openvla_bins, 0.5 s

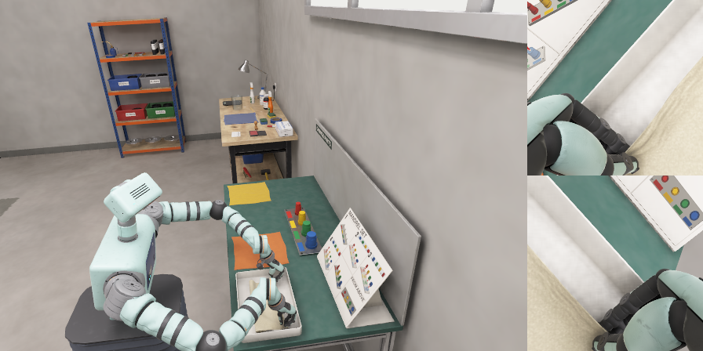R 80 563 1334, -15 89 42, 98 9 17, 0, tips 13 30 105, 18 41 105, 3 43 106. L 46 463 1537, -20 89 41, -97 -13 -19, 0, tips 15 -32 105, 17 -44 106, 4 -41 105. Base. Camera 1131, -4 -89 -45

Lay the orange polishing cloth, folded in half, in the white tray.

128 128 128 128 128 128 54 128 124 128 128 133 128 128 132 127 128 128 128 128 128 128 54 128 133 129 128 123 128 129 124 127 128 128 128
